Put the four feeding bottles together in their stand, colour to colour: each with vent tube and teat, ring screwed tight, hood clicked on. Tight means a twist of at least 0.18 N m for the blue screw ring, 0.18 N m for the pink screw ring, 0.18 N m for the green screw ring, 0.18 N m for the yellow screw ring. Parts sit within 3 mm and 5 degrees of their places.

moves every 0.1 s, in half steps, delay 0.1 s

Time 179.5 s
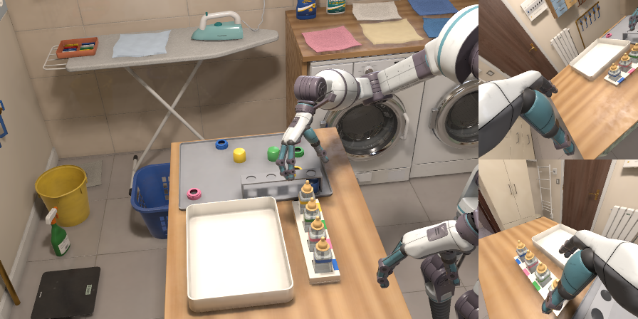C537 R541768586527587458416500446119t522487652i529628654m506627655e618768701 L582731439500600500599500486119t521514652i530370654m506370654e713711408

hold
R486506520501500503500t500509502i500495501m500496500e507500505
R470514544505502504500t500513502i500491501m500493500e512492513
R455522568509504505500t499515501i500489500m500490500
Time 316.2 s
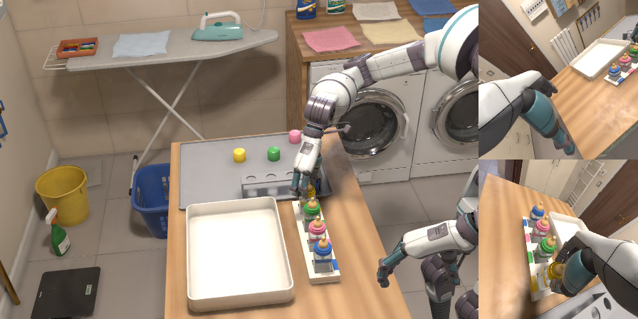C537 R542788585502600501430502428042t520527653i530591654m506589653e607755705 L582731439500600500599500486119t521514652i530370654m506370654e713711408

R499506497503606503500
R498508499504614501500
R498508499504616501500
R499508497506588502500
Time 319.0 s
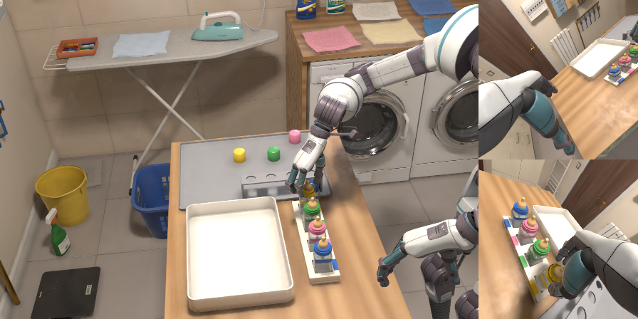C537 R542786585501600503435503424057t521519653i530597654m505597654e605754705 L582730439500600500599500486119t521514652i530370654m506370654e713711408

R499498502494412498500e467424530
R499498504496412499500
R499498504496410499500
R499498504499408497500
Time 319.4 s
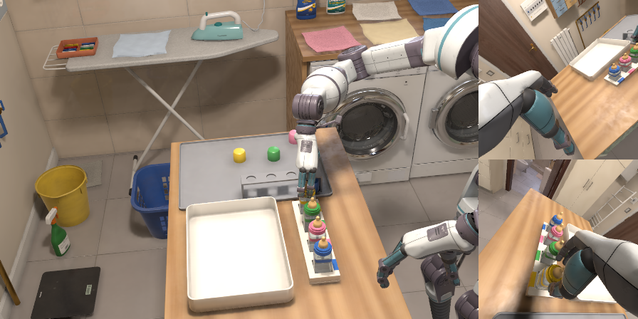C537 R542786585499600502485502401058t521519653i530597654m505597654e599744708 L582730439500600500599500486119t521514652i530370654m506370654e713711408

R499500502500404496500
R498504499501396496500
R498510499501388496500
R499512497503384499500
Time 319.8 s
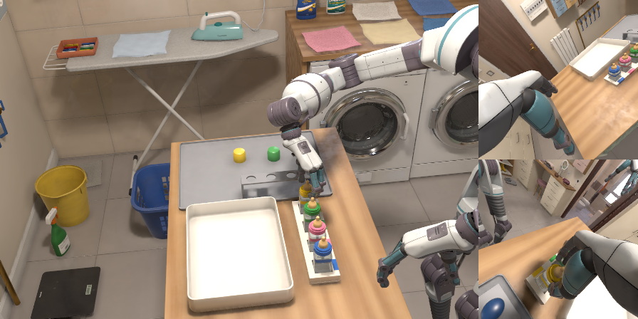C537 R542787586499600500554501416058t522519653i530597654m505597654e589746697 L582730439500600500599500486119t521514652i530370654m506370654e713711408

R499512497503394499500t500502500i500498500m500498500
R499506497503434497500t500506500i500495500m500495500
Rt500509500i500492500m500492500
Rt500511500i500490500m500490500
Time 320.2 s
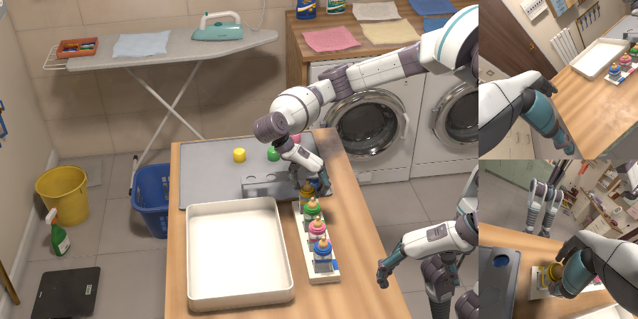C537 R542788585500600500592500462048t522524653i530592654m505592654e578748680 L582731439500600500599500486119t521514652i530370654m506370654e713711408

R501500503502500501500t499500500i501500500m500501500
Rt501505499i500497499m500501500
Rt501512497i500493498m500500499
Rt502516497i499490498m501496499
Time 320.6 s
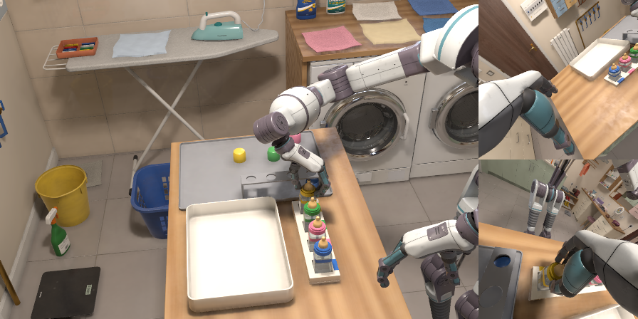C537 R542788585500600501593500462044t521526653i530591654m505591654e577748680 L582731439500600500599500486119t521514652i530370654m506370654e713711408

R500500500500510500500
R500500500500550500500t502515497i499487498m500494499
R501502503500592500500
R501502503499612502500
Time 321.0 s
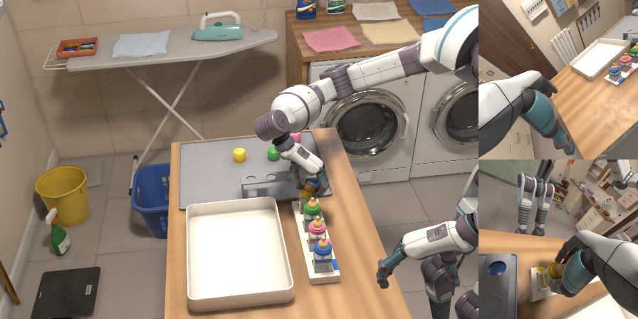C537 R542789585500600502574501433042t521527653i530590654m505589654e583748687 L582731439500600500599500486119t521514652i530370654m506370654e713711408

R501502503497612503500t502516497i500488498
R500504500495606502500
R501504498495600502500
R501504498497592501500
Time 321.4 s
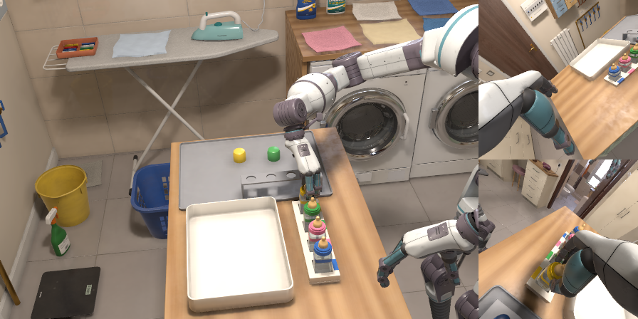C537 R542789585501600502506502400042t521527653i530590654m505589654e596745704 L582730439499600500599501486119t521514652i530370654m506370654e713711408

R501504498499586502500e543498538
R501504498499584502500e540520518
R501504498499586502500
R501504498499588502500
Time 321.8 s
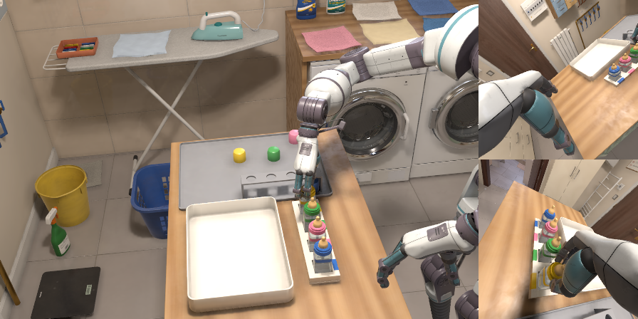C537 R542789585502600501447502415042t521527653i530590654m505589654e603748708 L582731439500600500599500486119t521514652i530370654m506370654e713711408

R499506497501594503500
R499506497504604501500
R499506497504612501500
R498508499504614501500
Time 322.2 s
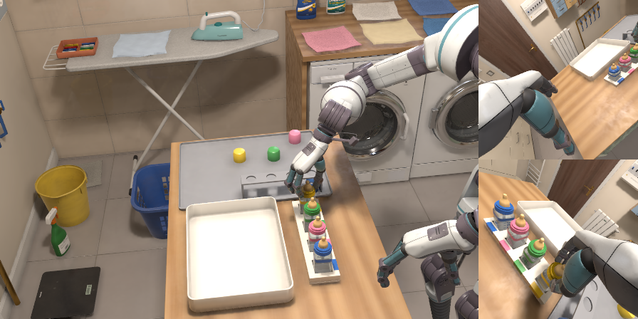C537 R541789585502600500404502473042t520527653i530589654m505588654e607765696 L582730439500600500599500486119t521514652i530370654m506370654e713711408

R499508497506594502500
R501506498506552502500t506517497m501497499
R500506500t510517497
hold
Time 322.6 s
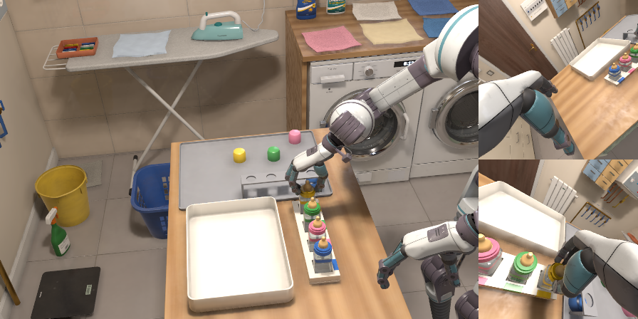C537 R541789584501600500401501515041t515527652i531588654m506590654e606776681 L582731439500600500599500486119t521514652i530370654m506370654e713711408

Rt513517497i498490498m500495499
Rt507509499i499495499m500497499
Rt500501500i500499500m500499500
Rt499500500i500501500m500501500
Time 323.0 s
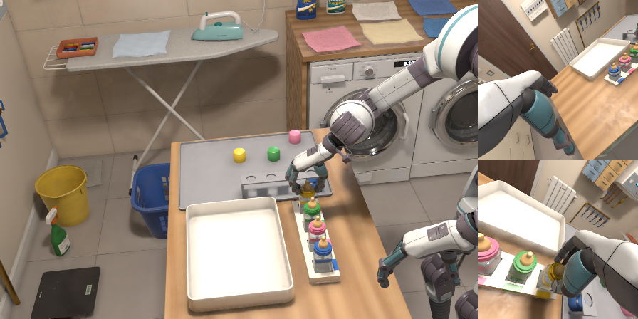C537 R541789584500600501401500514042t516526652i532589654m506590654e606776681 L582731439500600500599500486119t521514652i530370654m506370654e713711408

Rt499500500
Rt500500499i500501500m500502500
Rt500499500i500501500m500502500
Rt500496500i500505500m500505500
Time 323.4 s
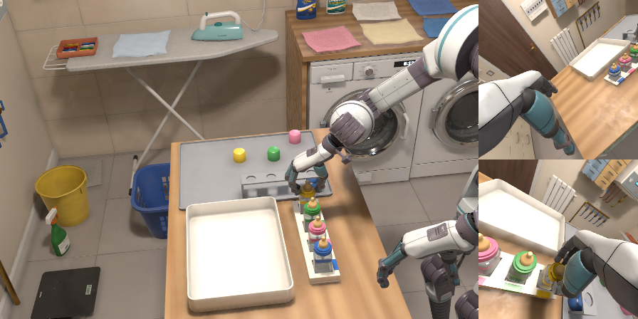C537 R541790585501600501401501516046t515524652i532591654m506591654e606776680 L582730439500600500599500486119t521514652i530370654m506370654e713711408

Rt503495501i499506500
Rt505496501i498504500
hold
R500488500t503498500i499502500m500502500
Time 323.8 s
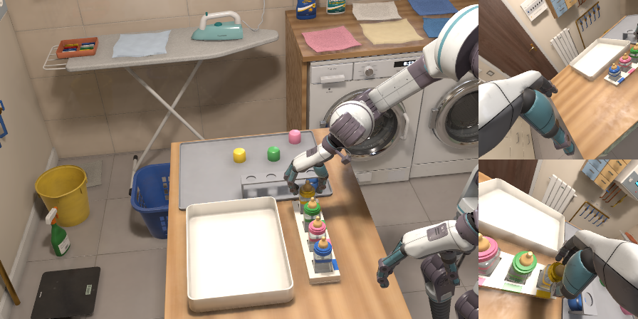C537 R541790585501600501401501516055t519520653i530596654m506595654e606776680 L582730439500600500599500486119t521514652i530370654m506370654e713711408

R500464500t502498500m500503500
R500438500i500502500
R500422500
R501418498e451474481
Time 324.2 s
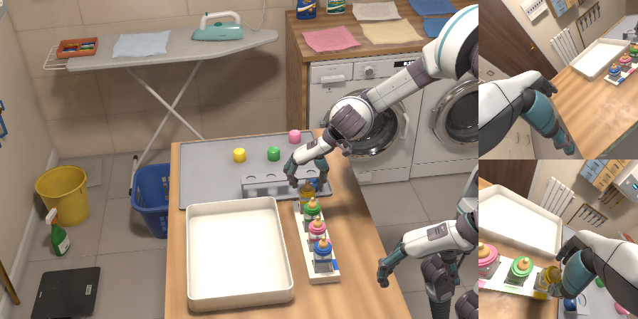C537 R541780585501600501401500516059t521518653i530597654m506598654e603775679 L582730439500600500599500486119t521514652i530370654m506370654e713711408

R499430497e437442508
R500452500e440428528
R499476504e465452523
hold
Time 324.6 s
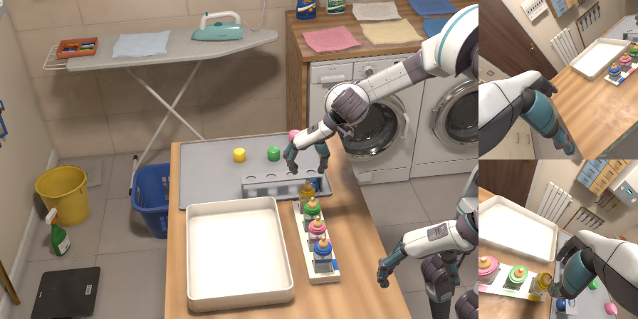C537 R541768584500600502401500516060t521518653i530598654m506598654e590763680 L582731439500600500599500486119t521514652i530370654m506370654e713711408

hold
hold
Ri500502500
Rt500493501i501509502m500504501
Rt500482501i502516502m501514501
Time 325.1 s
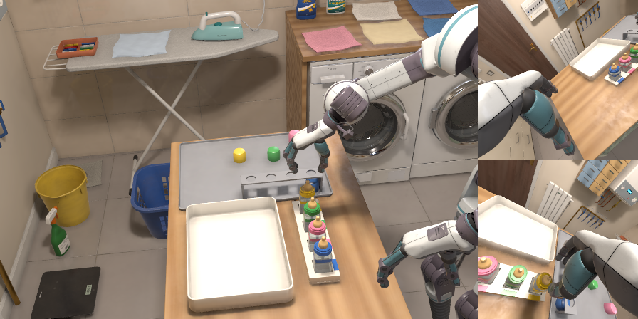C537 R541767584501600501401501516060t521518653i530599654m506599654e590763680 L582731439500600500599500486119t521514652i530370654m506370654e713711408

Rt501477500i503525500m502525501
Rt501478499i503522498m503526500
Rt501484498m502518499
Rt500491498i501506498
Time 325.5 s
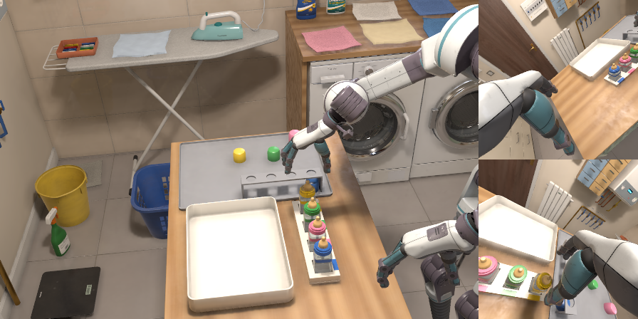C537 R541768585501600501401501516113t522492653i533627655m508625656e590763680 L582731439500600500599500486119t521514652i530370654m506370654e713711408

hold
hold
R502502505500490500500t500504501i500498500m500497500
R504504512500480500500t500508502i500496500m500494500
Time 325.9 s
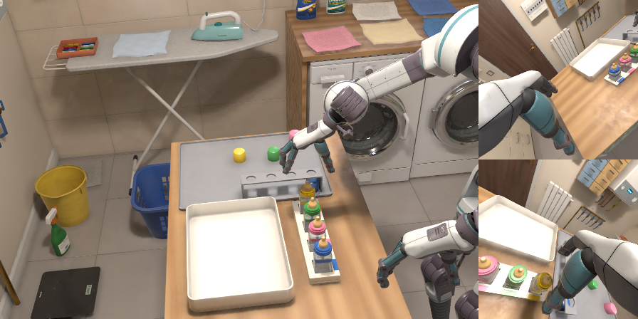C537 R541768585501600501401501516119t522486652i533626655m509630655e590763680 L582731439500600500599500486119t521514652i530370654m506370654e713711408

R503506520500472500500t500510501i500493499m500491500
R503506525498466499500t500511500i501496498m500489500
R505506526498462499500t500511500m500489500
R506506524498462499500t499511500i500496499m500489500
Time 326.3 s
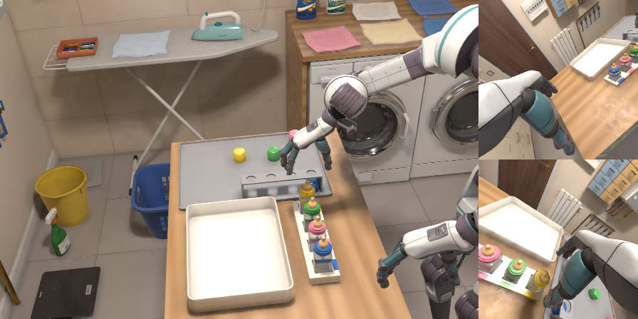C537 R542769589501600502400501493098t522499653i534616655m509619655e596756695 L582731439500600500599500486119t521514652i530370654m506370654e713711408

R506506524498462499500t500511500i500493500m500489500
R505506526498462499500t500511500i500490500m500489500
R505506526498462499500t500511500i500489500m500489500
R505506526499462497500t500503500i500489500m500495500
